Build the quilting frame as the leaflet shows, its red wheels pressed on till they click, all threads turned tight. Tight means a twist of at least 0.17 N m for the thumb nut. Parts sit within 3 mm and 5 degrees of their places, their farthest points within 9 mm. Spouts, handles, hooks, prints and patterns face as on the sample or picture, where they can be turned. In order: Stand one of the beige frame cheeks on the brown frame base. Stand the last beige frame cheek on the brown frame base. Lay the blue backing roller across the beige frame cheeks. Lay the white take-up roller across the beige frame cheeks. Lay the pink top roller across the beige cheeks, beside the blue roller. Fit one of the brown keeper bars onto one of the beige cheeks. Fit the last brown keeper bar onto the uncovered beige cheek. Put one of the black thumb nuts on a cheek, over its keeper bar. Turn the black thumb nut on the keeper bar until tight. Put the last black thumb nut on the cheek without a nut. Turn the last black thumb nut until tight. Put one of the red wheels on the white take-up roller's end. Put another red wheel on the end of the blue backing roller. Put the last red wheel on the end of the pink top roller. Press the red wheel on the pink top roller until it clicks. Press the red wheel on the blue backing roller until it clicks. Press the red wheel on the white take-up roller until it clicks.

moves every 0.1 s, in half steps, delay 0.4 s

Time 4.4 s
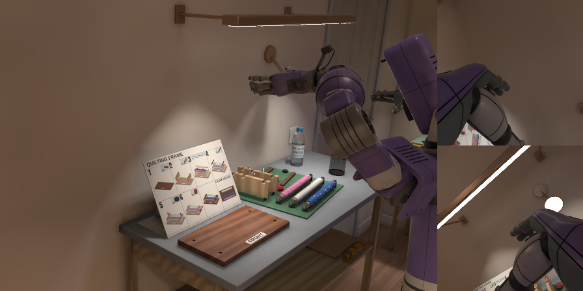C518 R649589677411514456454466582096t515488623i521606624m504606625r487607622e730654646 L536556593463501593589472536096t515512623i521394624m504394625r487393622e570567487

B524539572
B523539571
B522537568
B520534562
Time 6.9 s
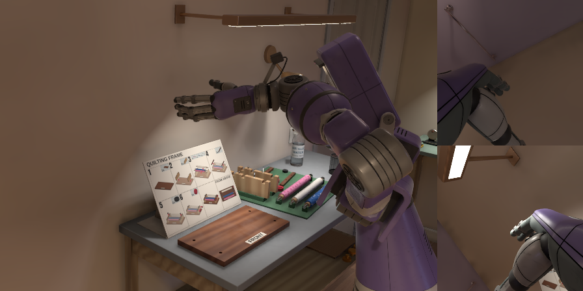C518 R551587645444509418420469551096t515488623i521606624m504606625r487607622e637653658 L491556520424501565562472573096t515512623i521394624m504394625r487393622e571567442

R490448475446476496500e487484511
R490444479440472496500e487482511
R487442483432468491500e487478511
R485444487427466487500e487476511
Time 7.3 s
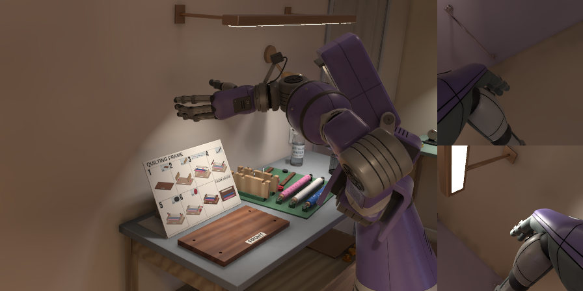C518 R549578640453488413415481549096t515488623i521606624m504606625r487607622e635650660 L491556520424501565562472573096t515512623i521394624m504394625r487393622e571567442

R481446493421462484500e487474513
R476452500417460480500
R473456510411456477500
R469466518408454473500
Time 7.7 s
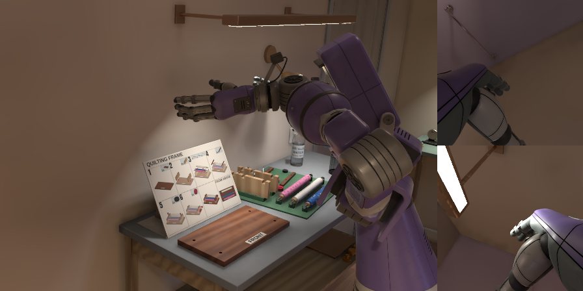C518 R548565636469452418406504532096t515488623i521606624m504606625r487607622e632646662 L491556520424500565562472573096t515512623i521394624m504394625r487393622e571567442

R460478525404454471500
R453488533400454468500
R449504540396454468500
R446522546394456468500
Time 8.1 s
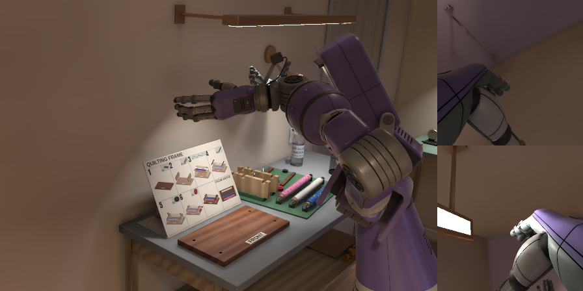C518 R543554638480415451404527493096t515488623i521606624m504606625r487607622e629641664 L491556520424500565562472573096t515512623i521394624m504394625r487393622e571567442

R444538552388458468500e501464510
R446552554386464471500e505460510
R452566557384470475500e507460509
R457582559383476477500e510464507
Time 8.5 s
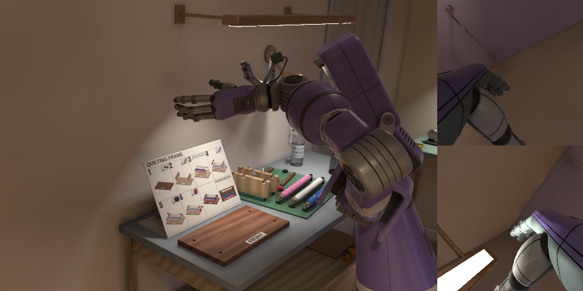C518 R533552647466406510421523443096t515488623i521606624m504606625r487607622e628634667 L491556520424501565562472573096t515512623i521394624m504394625r487393622e571567442

R465594560383482481500e512466507
R478600558387492488500e512468505
R490604557388500492500e512472505
R504606556392510498500e514472503
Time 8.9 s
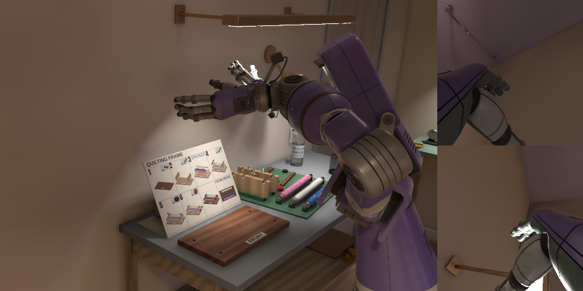C518 R521565661442446561439480424096t515488623i521606624m504606625r487607622e629627668 L491556520424500565562472573096t515512623i521394624m504394625r487393622e571567442

R514614557396518500500e514476503
R526600552403526507500e514476501
R534604551409532509500e514480501
R545594545419538512500e514482501
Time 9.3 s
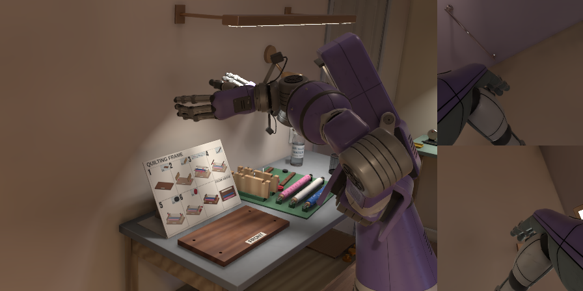C518 R517589674437509577438434457096t515488623i521606624m504606625r487607622e631621669 L491556520424501565562472573096t515512623i521394624m504394625r487393622e571567442

R553594544427542513500e512486499
R557582538437544513500e514486499
R559572537445546514500e512486499
R560568531451546512500e510490499
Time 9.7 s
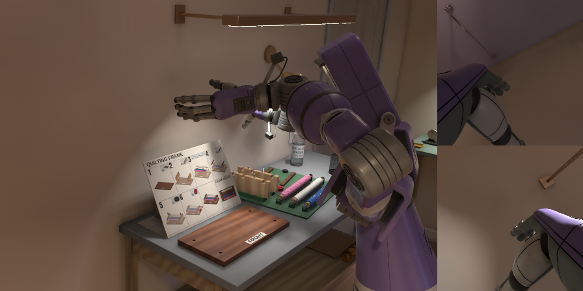C518 R523612684449556566441422520096t515488623i521606624m504606625r487607622e635617669 L491556520424500565562472573096t515512623i521394624m504394625r487393622e571567442

R558558526461546513500e508492499
R558550522467544512500e510492499
R553544518473538510500e506494498
R547536514479534508500e510496501
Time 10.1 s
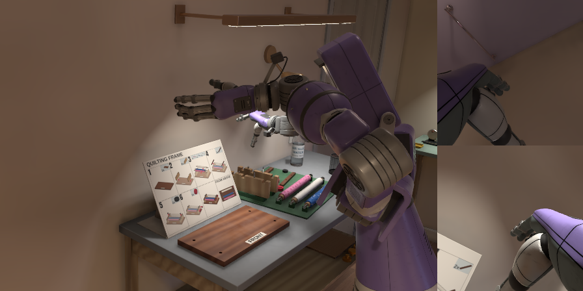C518 R535630691461577550462437567096t515488623i521606624m504606625r487607622e638614669 L491556520424501565562472573096t515512623i521394624m504394625r487393622e571567442

R539526511485528507500e506496500
R531522508490522503500
R524512506492516503500
R514508503494510502500
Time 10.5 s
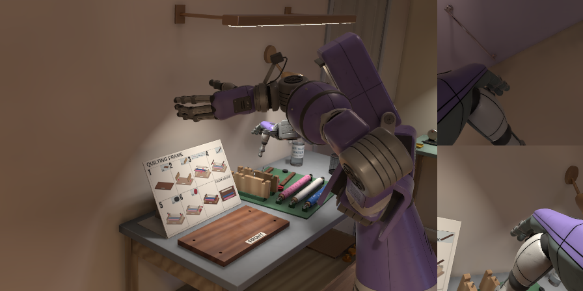C518 R547640695467584542490452587096t515488623i521606624m504606625r487607622e640613669 L491556520424501565562472573096t515512623i521394624m504394625r487393622e571567442

R506504500
hold
hold
R491508511492512497500t500504501i500496501m500496500r500496500
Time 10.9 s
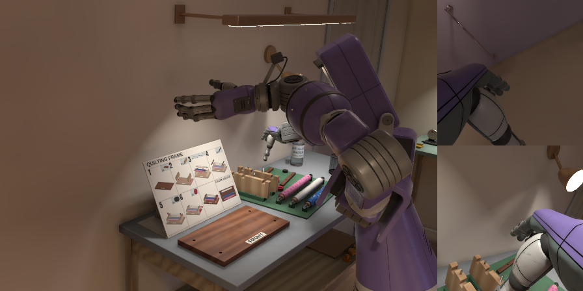C518 R553644697470586541504459591096t515488623i521606624m504606625r487607622e641613669 L491556520424500565562472573096t515512623i521394624m504394625r487393622e571568442

R482520525482522495500t500510501i500490501m500490500r500490500
R474538532473532490500t500511501i500488501m500488500r500488500
R471552536469538488500t500513500i500488500m500488500r500488500
R471560536467542487500t500512500i500489500m500488500r500488500
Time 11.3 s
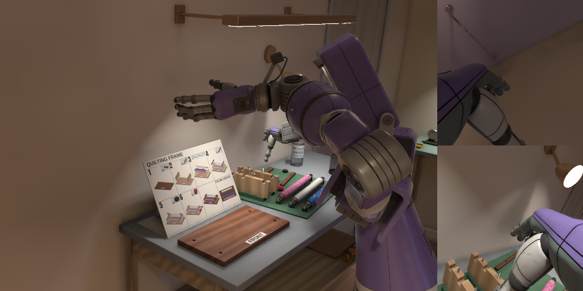C518 R553645697472588539507461592096t515489623i521604625m504605625r487606622e639613669 L491556520424500565562472573096t515512623i521394624m504394625r487393622e571568442

R475560536467542489500t500512500i500489500m500488500r500488500
R477562534467542489500t500513500i500489500m500488500r500488500e405508485
R480562533467540489500t500511500i500489500m500488500r500488500
R484550525475532492500t500510500i500488500m500488500r500488500
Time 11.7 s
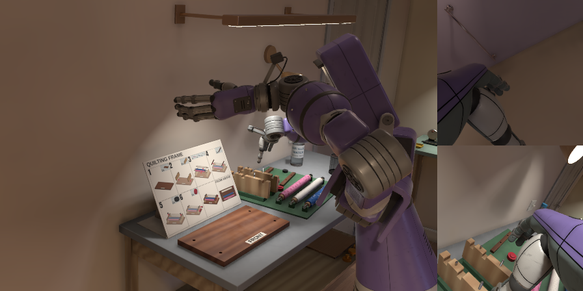C518 R548655704488596525529479594069t515505624i521588626m504590625r488589622e623614670 L491556520424501565562472573096t515512623i521394624m504394625r487393622e571568442

R493536516482520493500t500509500i500494500m500493500r500495500
R497516508492510497500t500502500i500494500m500495500r500495500
Rt500503500m500497500
Rt500503499i500497499r500497500
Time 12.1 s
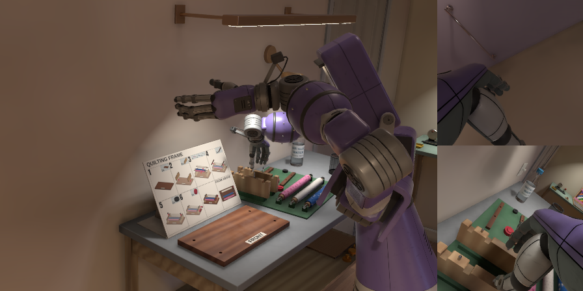C518 R544667709499600504553497585039t515519624i521574626m504574625r488574622e605617666 L491556520424501565562472573096t515512623i521394624m504394625r487393622e571567442

Rt501514497i500492498m500496499
Rt500501500i500499500m500499500
Rt500506499i500497499m500498499
Rt499495501i500504501m500501500
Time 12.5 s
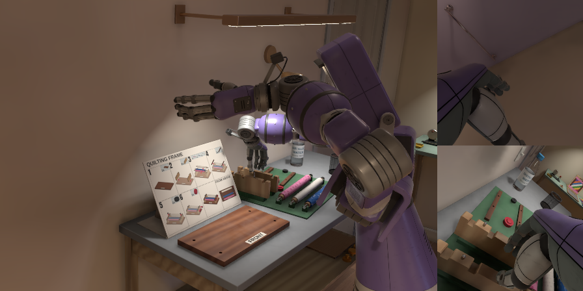C518 R544669710500600500556500583029t515524624i521568625m504568625r488569622e601617665 L491556520424500565562472573096t515512623i521394624m504394625r487393622e571567442

hold
R500500502
hold
hold
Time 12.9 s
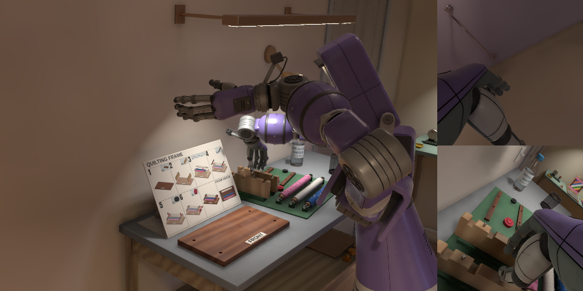C518 R544669710500600500556500583020t515530623i521564624m504566625r488568622e602617665 L491556520424501565562472573096t515512623i521394624m504394625r487393622e571567442

hold
R490500495
R479500492500498500500
R475502492
R479504492500496500500
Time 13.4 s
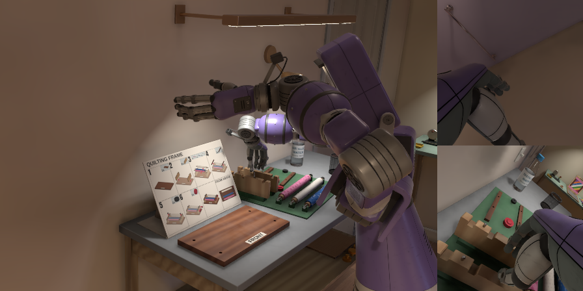C518 R544669710500600500556500583026t515526624i521567625m504567625r488568622e601617665 L491556520424501565562472573096t515512623i521394624m504394625r487393622e571567442

R490504497500498500500
hold
hold
hold
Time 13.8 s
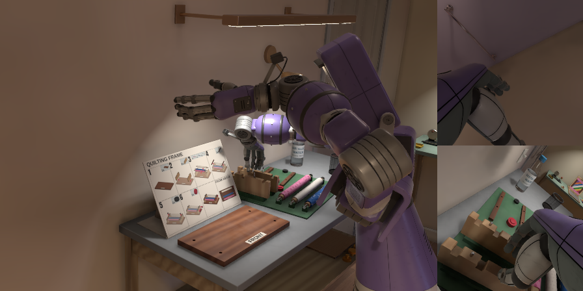C518 R540670709500600500555500583026t515526624i521567625m504567625r488568622e598618663 L491556520424501565562472573096t515512623i521394624m504394625r487393622e571567442

R500522500
R500542498
R500554498
R500552500
R500546500
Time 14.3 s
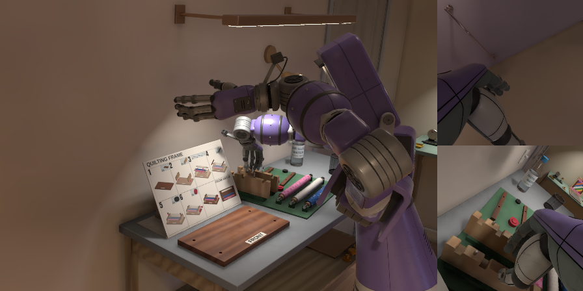C518 R540670709500600500555500584026t515526624i521567625m504567625r488568622e597618663 L491556520424501565562472573096t515512623i521394624m504394625r487393622e571567442

R500538500
R500522500
hold
hold
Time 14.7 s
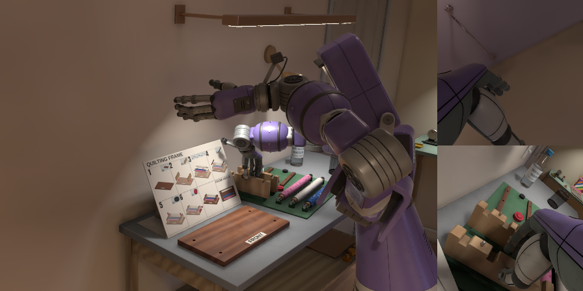C518 R540681709500600500555500584026t515526624i521567625m504567625r488568622e596623662 L491556520424501565562472573096t515512623i521394624m504394625r487393622e571567442

R500500500t500502501i500497500m500498501r500497500
Rt500504501i500495500m500496501r500495500
Rt500505500i500495500m500495500r500495500
Rt500506500i500494500m500494500r500495500
Rt500506500i500494500m500494500r500495500
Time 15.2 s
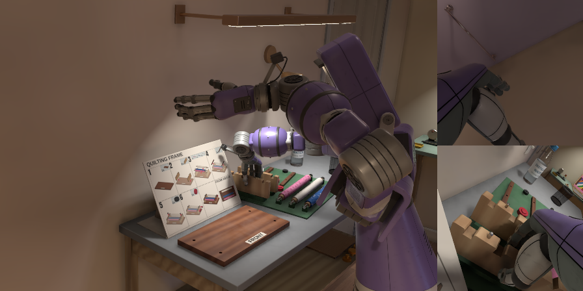C518 R540684709500600500555500584026t515526624i521567625m504567625r488568622e596625661 L491556520424500565562472573096t515512623i521394624m504394625r487393622e571567442

Rt500500499i500494500m500494500r500495500
Rt501505498i500497499m500499499r500494500
Rt501513496i500495498m500498498r500498499
Rt502521494i499493497m500498498r500498499
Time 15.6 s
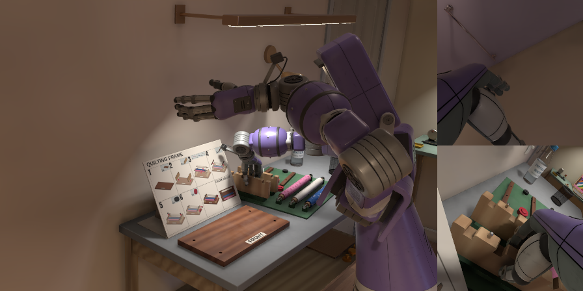C518 R540684709500600500555500584015t515531625i521561626m504561626r488562622e596625661 L491556520424501565562472573096t515512623i521394624m504394625r487393622e571567442

Rt502520494i499492497m500496498r500497499
R500496500i499490496m500495498
R500482500
R500464500
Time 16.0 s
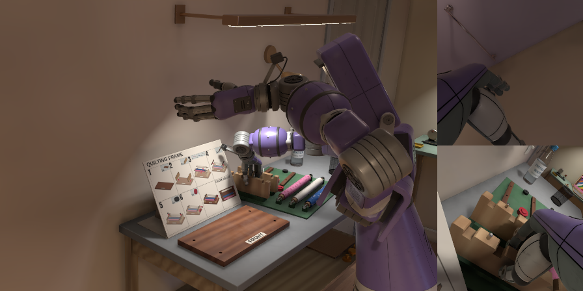C518 R540684709500600500555500584013t515531624i521559626m504560625r487559622e596625661 L491556520424501565562472573096t515512623i521394624m504394625r487393622e571567442

R500442500r501495498e504468506
R500426500
R500418500
R502420500t500519494r500498499
